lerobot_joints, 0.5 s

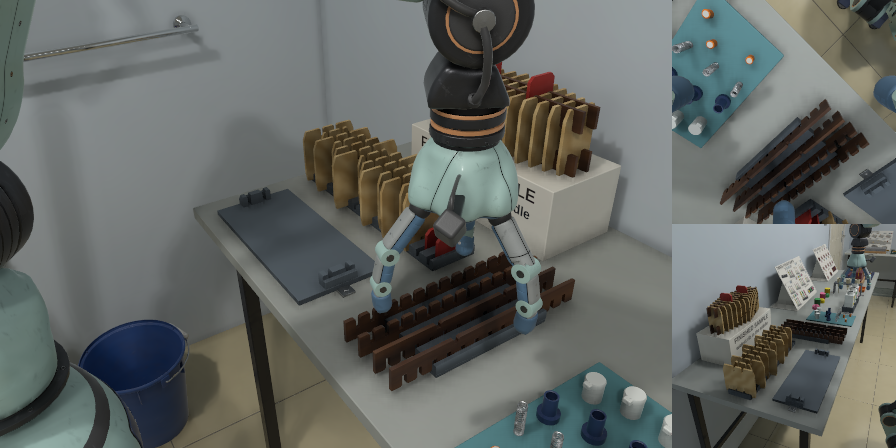R joints 45 13 110 7 51 -137, 303 -303 234, 0 0 -100, 4 100 0, 128, tips 0 -72 147, 62 36 147, -62 36 147. Torso joints 267. Base. Camera -89 -554 579, 59 62 -52, 70 -71 -5
{"j1.pos": 44.8, "j2.pos": 12.9, "j3.pos": 110.2, "j4.pos": 7.4, "j5.pos": 51.4, "j6.pos": -137.1, "grip.pos": 90, "thumb_x.pos": 0.0, "thumb_y.pos": -71.9, "thumb_z.pos": 147.1, "index_x.pos": 62.3, "index_y.pos": 35.9, "index_z.pos": 147.3, "middle_x.pos": -62.3, "middle_y.pos": 35.9, "middle_z.pos": 147.3, "t1.pos": 267.3, "forward.pos": 0.0, "left.pos": 0.0, "turn_left.pos": 0.0}

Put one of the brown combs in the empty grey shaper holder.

{"j1.pos": 38.2, "j2.pos": 24.2, "j3.pos": 96.0, "j4.pos": 6.1, "j5.pos": 53.8, "j6.pos": -118.4, "grip.pos": 66, "thumb_x.pos": 0.0, "thumb_y.pos": -59.2, "thumb_z.pos": 146.4, "index_x.pos": 43.3, "index_y.pos": 25.5, "index_z.pos": 146.5, "middle_x.pos": -43.3, "middle_y.pos": 25.5, "middle_z.pos": 146.5, "t1.pos": 267.3, "forward.pos": 0.0, "left.pos": 0.0, "turn_left.pos": 0.0}
